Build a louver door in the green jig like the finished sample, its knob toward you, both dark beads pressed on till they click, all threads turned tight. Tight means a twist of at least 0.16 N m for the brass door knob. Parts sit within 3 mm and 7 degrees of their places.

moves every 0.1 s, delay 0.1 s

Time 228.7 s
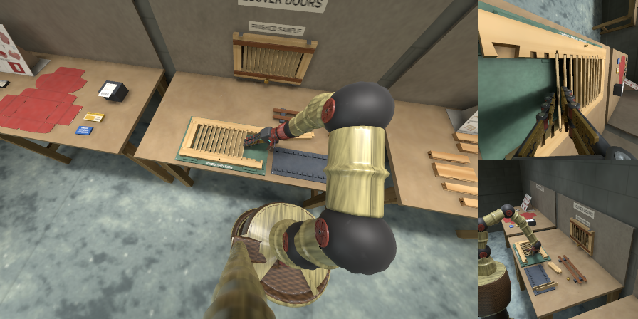C566 R510699363430571512431429514013e553562301 E511566

R546483487499500493503
R551489485498500491500
R553494484498499490500
R554496484498499489500
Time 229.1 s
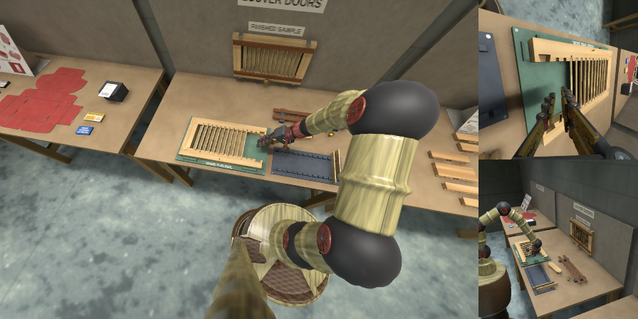C566 R530694359438577511424437515013e558554294 E511566

R554496484497500489500
R554495484497500489500
R554495484497499488500
R554496483497499488500
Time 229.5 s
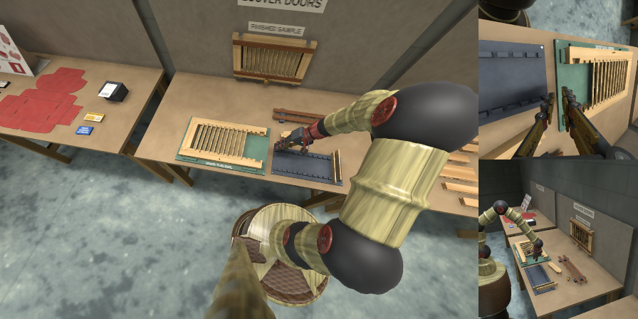C566 R553692352450586509415449516016e564549287 E511566

R553496483498500488500
R553495483498500488500
R554495484497500488500
R554495484497500488500
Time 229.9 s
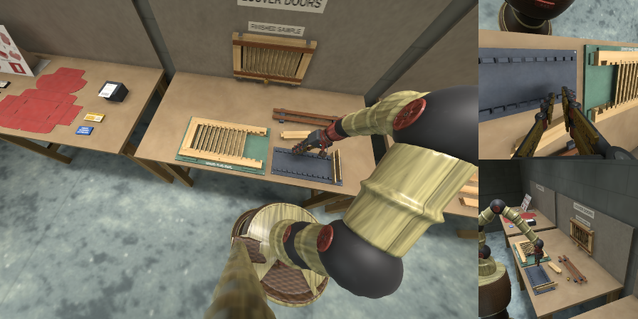C566 R575690346464593507408464517016e568546282 E511566

R554495484497500488500
R554495484498500488500
R553495484498499488500
R553495484497499488500
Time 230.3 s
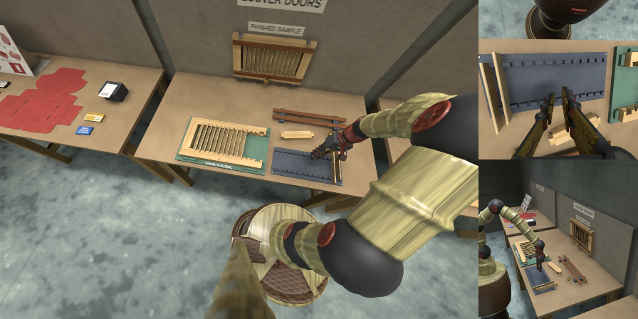C566 R599689339479598504404479518016e571544278 E511566

R553495484497500488500
R550499485498500489500
R544504487498500490500
R529513490498500492500
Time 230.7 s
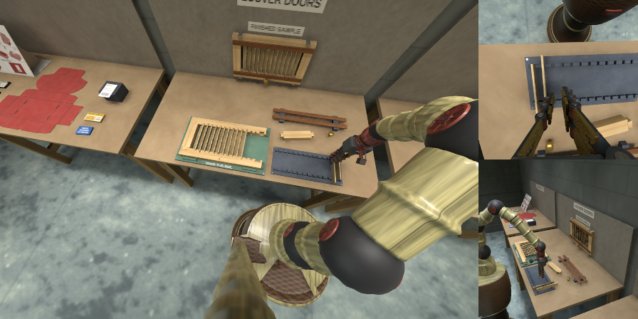C566 R621688333494600501402494518016e576544276 E511566

R514519495
R504516498
R501507499500500498500
R499501499
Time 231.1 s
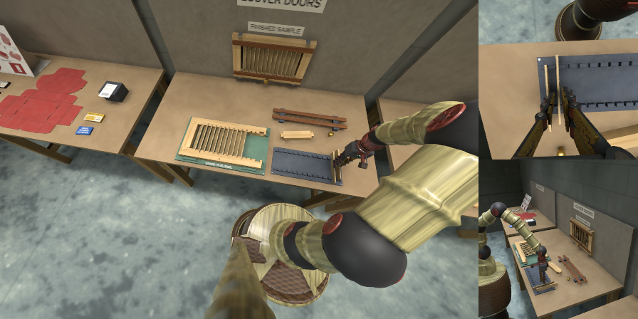C566 R626695331499600500402499518016e580548279 E511566

hold
hold
hold
hold
hold
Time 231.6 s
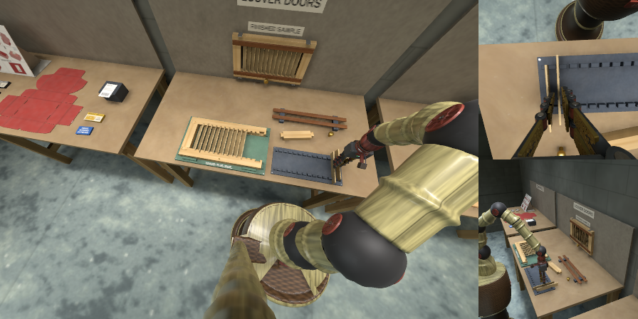C566 R627696331500600500402500518016e580548279 E511566

hold
R498498499
hold
R498499499
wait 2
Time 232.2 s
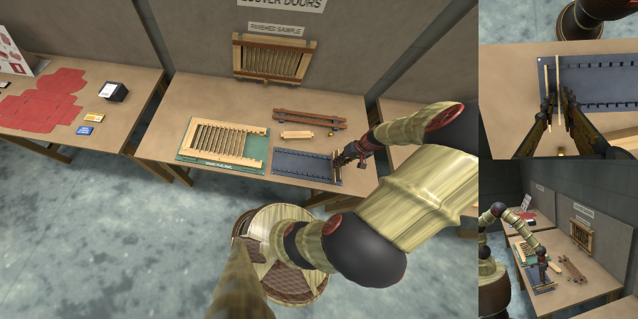C566 R626696331500600500402500518016e580548279 E511566

R499500499
R499502500
R499506500
R499510499
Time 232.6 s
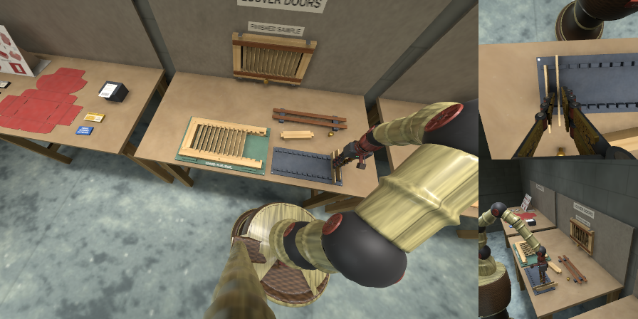C566 R626697332500600500402500518016e580548280 E511566

R499512499
R499511499500500500484
R499507499
R499503499
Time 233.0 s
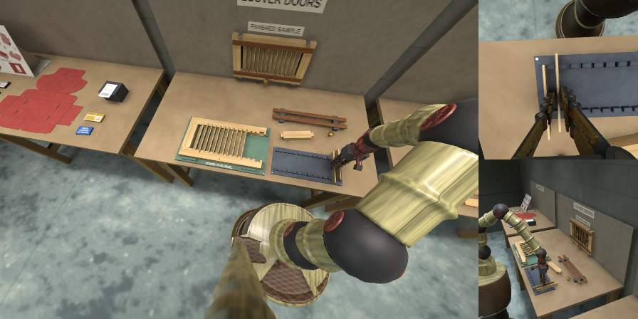C566 R626702331500600499402500518016e583551282 E511566

R499500500
hold
hold
hold
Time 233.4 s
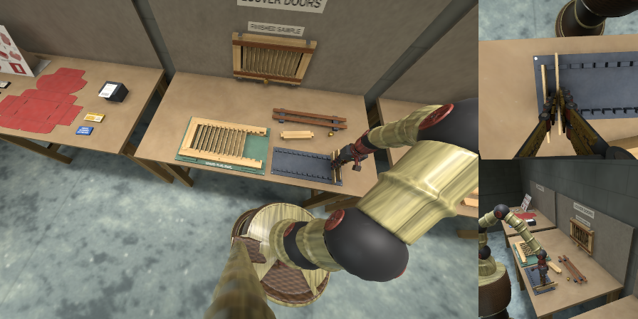C566 R626703332500600500402500518006e583552283 E511566

R499495499
R499489499
R498476499
R494467500500500501500
